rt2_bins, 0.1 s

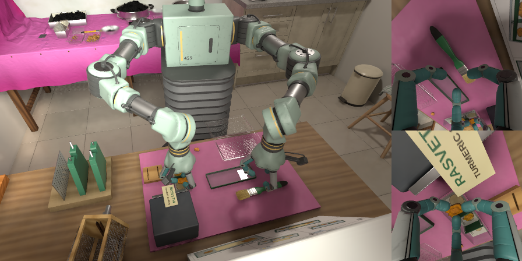R 582 -114 36, 0 0 -100, -85 -53 -1, 24, tips 0 -22 133, 16 9 132, -17 9 132. L 628 137 79, -2 2 -100, 100 9 -2, 42, tips 0 29 133, 24 -15 132, -25 -15 132. Base. Camera 1051 -126 688, -73 9 -67, 12 99 1

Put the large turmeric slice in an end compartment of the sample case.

0 128 128 128 128 128 128 215 128 127 129 129 129 128 126 130 130 128 128 128 128 128 128 180 128 128 128 128 128 128 128 128 128 128 128 128
